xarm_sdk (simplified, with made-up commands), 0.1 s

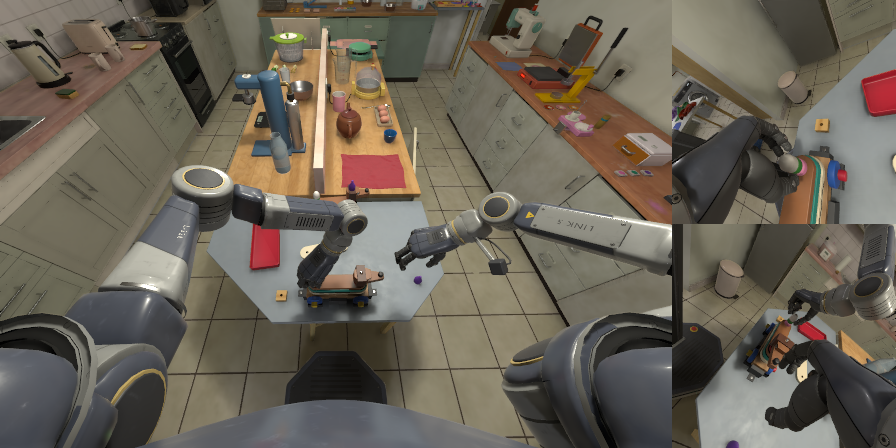R 369 -219 232, 0 1 -100, -1 100 1, 57, tips 15 11 125, 24 82 125, 7 83 125, -10 40 66, -22 39 59. L 367 62 158, 0 0 -100, 62 -78 0, 32, tips 15 -23 124, 24 -71 125, 6 -70 125, -10 -40 66, -21 -39 59. Base. Head 0 54. Camera 107 -2 789, 58 0 -82, 0 -100 0
right.set_servo_cartesian([368.7, -218.8, 232.4, 179.5, 0.1, -179.7])
right.set_gripper_position(503)
right.move_thumb(14.9, 10.8, 124.7)
right.move_index(24.2, 82.5, 124.9)
right.move_middle(6.8, 82.8, 124.7)
right.move_ring(-10.0, 39.8, 65.6)
right.move_little(-21.7, 39.1, 59.3)
left.set_servo_cartesian([366.8, 62.5, 157.9, 179.9, 0.2, 38.5])
left.set_gripper_position(287)
left.move_thumb(15.2, -23.0, 124.2)
left.move_index(23.6, -70.5, 125.4)
left.move_middle(6.3, -70.1, 124.7)
left.move_ring(-9.9, -40.3, 65.9)
left.move_little(-21.1, -38.6, 59.5)
base.move(0.0, 0.0, 0.0)
head.move(-0.1, 54.5)

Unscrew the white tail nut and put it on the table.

right.set_servo_cartesian([368.7, -218.8, 232.4, 179.6, 0.1, -179.7])
right.set_gripper_position(505)
right.move_thumb(14.9, 10.8, 124.8)
right.move_index(24.2, 82.7, 124.9)
right.move_middle(6.7, 82.1, 124.7)
right.move_ring(-10.0, 39.9, 65.2)
right.move_little(-21.6, 38.7, 58.9)
left.set_servo_cartesian([366.9, 63.3, 157.5, 179.9, 0.2, 38.5])
left.set_gripper_position(210)
left.move_thumb(15.2, -28.0, 124.2)
left.move_index(23.6, -65.5, 125.4)
left.move_middle(6.3, -66.1, 124.7)
left.move_ring(-10.0, -40.4, 65.2)
left.move_little(-20.8, -38.6, 59.5)
base.move(0.1, 0.0, 0.0)
head.move(-0.1, 54.4)
